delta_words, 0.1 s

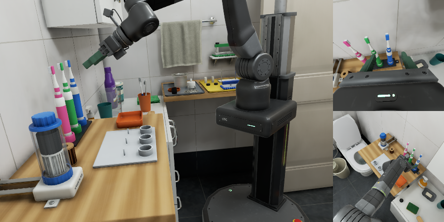R -256 87 824, -85 53 3, 4 0 100, 74. Camera 313, -2 32 95, 100 7 0

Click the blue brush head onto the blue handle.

R right 1 tipaway 0 open 6
